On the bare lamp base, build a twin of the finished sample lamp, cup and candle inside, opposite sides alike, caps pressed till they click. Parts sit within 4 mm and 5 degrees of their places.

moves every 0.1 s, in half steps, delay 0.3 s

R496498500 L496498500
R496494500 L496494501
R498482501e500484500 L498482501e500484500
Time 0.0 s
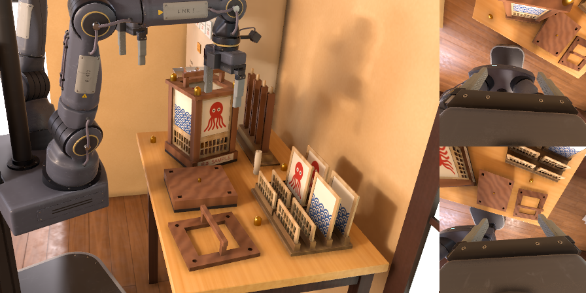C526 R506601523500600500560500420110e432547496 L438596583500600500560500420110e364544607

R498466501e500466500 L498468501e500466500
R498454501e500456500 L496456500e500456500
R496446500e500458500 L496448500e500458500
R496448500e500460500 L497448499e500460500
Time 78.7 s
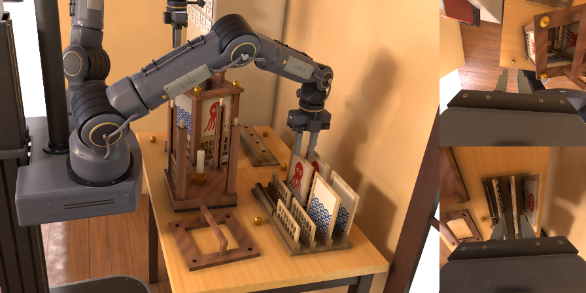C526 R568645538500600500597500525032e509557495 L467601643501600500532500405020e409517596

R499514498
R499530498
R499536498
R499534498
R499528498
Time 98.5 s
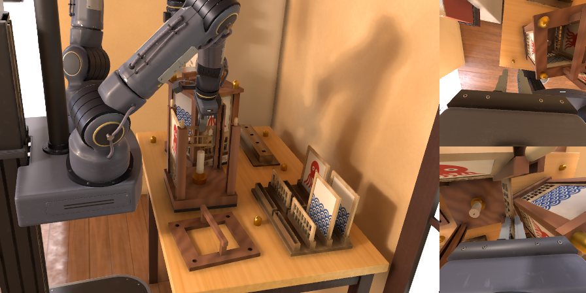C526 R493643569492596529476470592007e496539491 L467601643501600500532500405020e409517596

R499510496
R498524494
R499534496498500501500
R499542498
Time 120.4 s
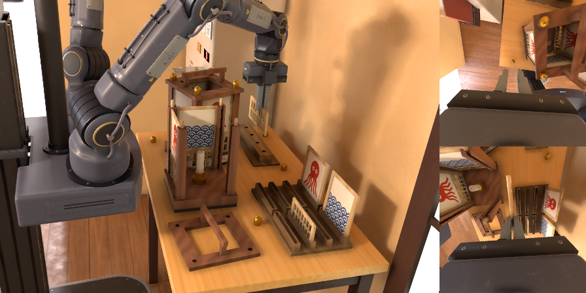C526 R530610544500600500597500525005e486530482 L467601643500600500532500405020e409517596

R454482513
R471500509
R488504502
hold
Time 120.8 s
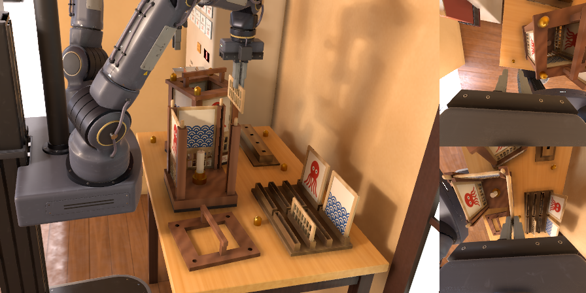C526 R515601548500600500597500525005e479525481 L467601643501600500532500405020e409517596

hold
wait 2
R497510499
R497520499
R497526499
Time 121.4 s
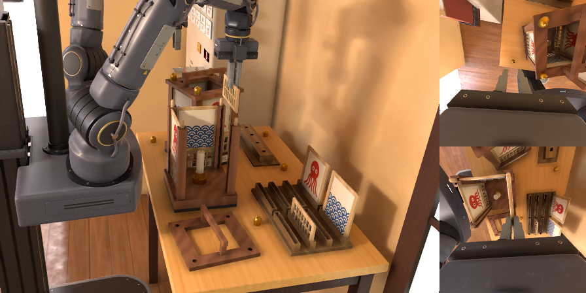C526 R514601549500600500597500525005e478525481 L467601643501600500532500405020e409517596

R497526499
R497526499500498500500
R499522498
R499518498500500500500
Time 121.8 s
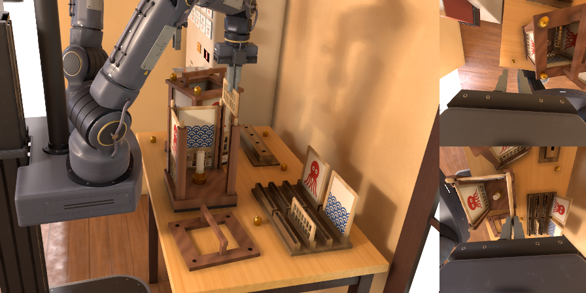C526 R514605549500600500597500525005e479526482 L467601643501600500532500405020e409517596

R499512496
R499506496
R499502498
hold
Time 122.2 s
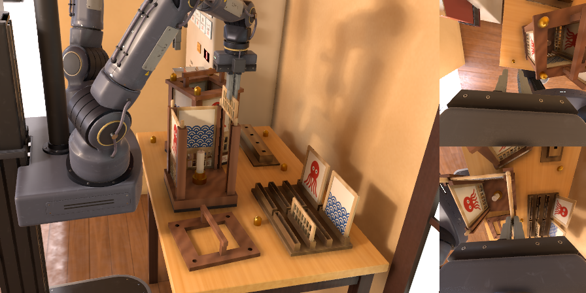C526 R514610549500600500597500526005e481527483 L467601643501600500532500405020e409517596

hold
R497516499500500500508
R497538499
R499558498
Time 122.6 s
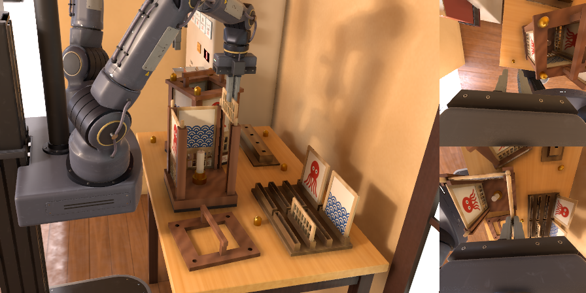C526 R514612549500600500597500526005e481527483 L467601643501600500532500405020e409517596

R499568498
R497574497499500509500
R497574497495500517500
R497574497494500524500
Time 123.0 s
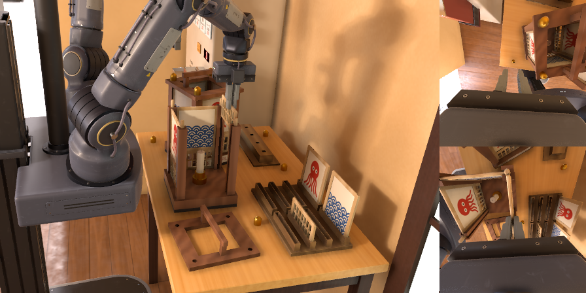C526 R514619549500600499597501526005e483528485 L467601643501600500532500405020e409517596

R497572499494500524500
R497572497494500524508
R495574498493500522500
R497574499
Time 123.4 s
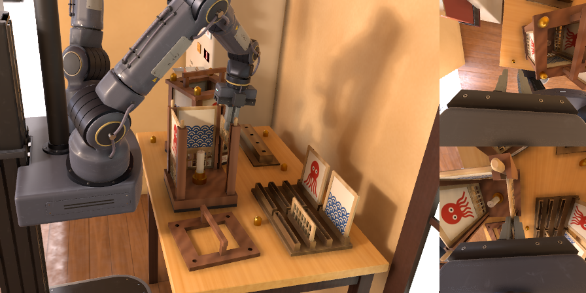C526 R514636549488599497596512526006e492536491 L467601643501600500532500405020e409517596

R497572497500500504500
R497560497501500502508
R497546499
R499530498
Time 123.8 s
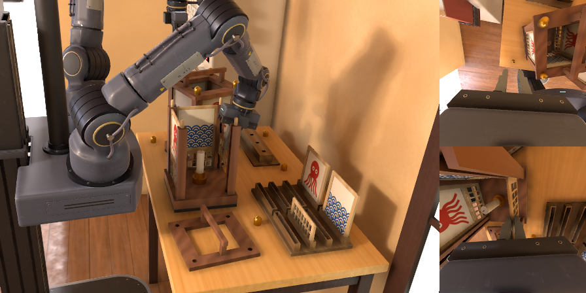C526 R513654549475597493593526525007e503550498 L467601643501600500532500405020e408517596

R499522496
hold
R499504496
hold
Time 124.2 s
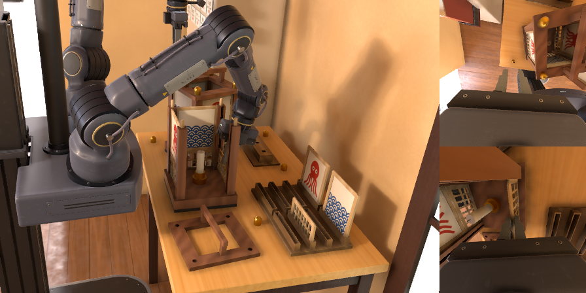C526 R513663549474596493593527525007e505554500 L467601643501600500532500405020e408517596

hold
R497504497500500500525
hold
hold
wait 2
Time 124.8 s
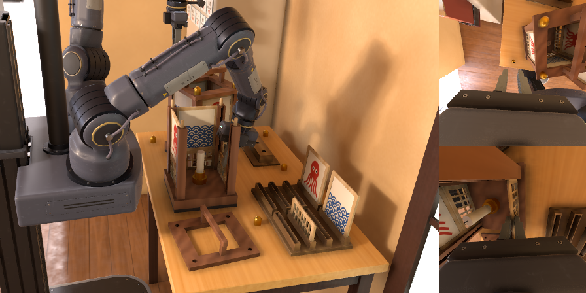C526 R513664549474596493593527525007e506554500 L467601643501600500532500405020e409517596

hold
R499488498
R500472500
R514460503499500498500
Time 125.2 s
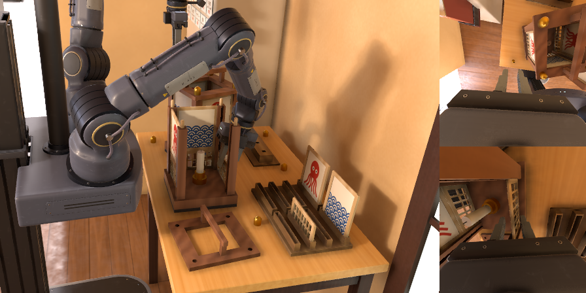C526 R513665549474596493593527525032e506555500 L467601643501600500532500405020e409517596

R540458511500500496500
R570462517502500493500
R594468518503500490500
R607474513504500488500
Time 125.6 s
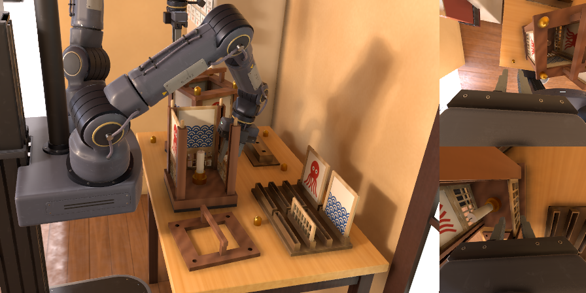C526 R515660549475597493593526525032e505552499 L467601643501600500532500405020e408517596

R615476506503500486500
R614476496503500486500
R616474485505500485500
R612474473505500485500
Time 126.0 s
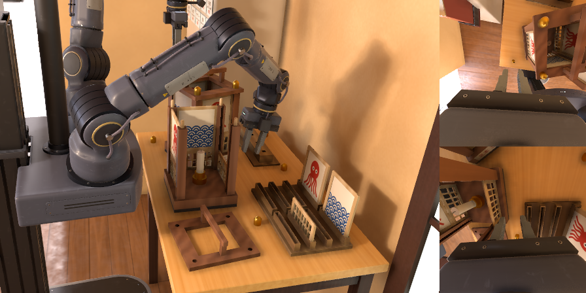C526 R534653553482598495595519525032e506555500 L467601643501600500532500405020e409517596

R608474464503500486500
R598476459502500489500
R585480458502500489500
R562492466503500490500
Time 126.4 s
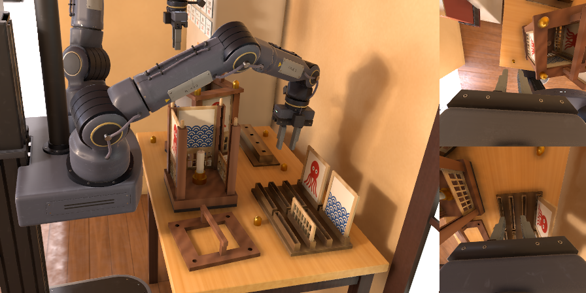C526 R560647550492600498596509526032e510563501 L467601643501600500532500405020e408517596

R535508480
R515512490
hold
R499500498
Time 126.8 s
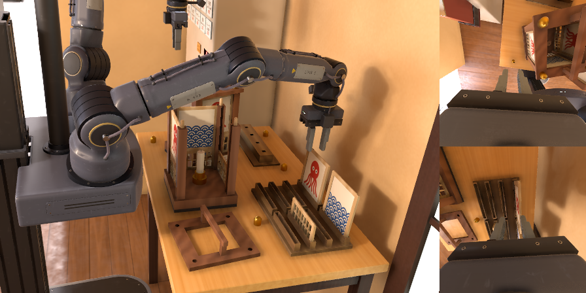C526 R578643542499600499597501526032e514570500 L467601643501600500532500405020e408517596

hold
hold
R497514499501502497500
R497528499
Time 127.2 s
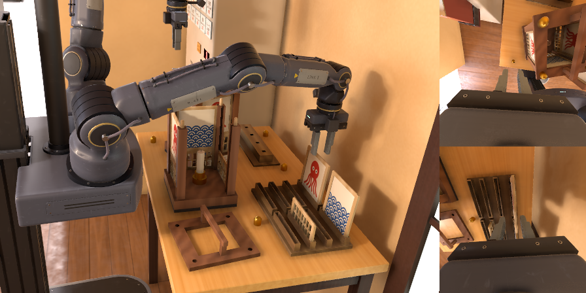C526 R581645541500600500597500526032e515573500 L467601643501600500532500405020e408517596

R497534499
R498532501
R497526499
R499518498
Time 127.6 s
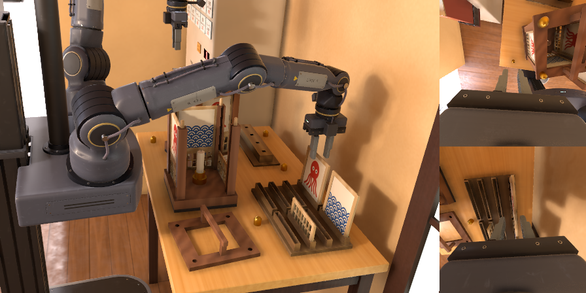C526 R581649541501600500597499525032e515573500 L467601643501600500532500405020e408517596

R499510496
hold
R497498499
hold
